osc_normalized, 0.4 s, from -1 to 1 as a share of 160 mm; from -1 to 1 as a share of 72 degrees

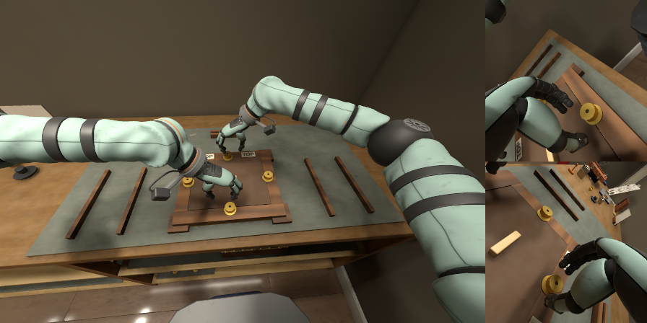R 570 -17 91, 1 0 -100, 3 100 0, 39, tips 12 13 104, 20 66 105, 6 66 106. L 398 16 92, 0 0 -100, 2 100 0, 40, tips 13 -13 104, 20 -65 105, 6 -65 105. Base. Camera 184 -8 462, 66 -8 -75, -9 -100 2

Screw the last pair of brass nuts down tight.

[-0.330, -0.421, 0.018, 0.002, 0.005, 0.016, 0.01, 0.000, 0.000, 0.000, 0.000, 0.000, 0.000, 0.000, 0.000, 0.000, 0.336, 0.416, 0.011, 0.004, 0.000, 0.057, 0.00, 0.000, 0.000, 0.000, 0.000, 0.000, 0.000, 0.000, 0.000, 0.000, 0.000, 0.000, 0.000]
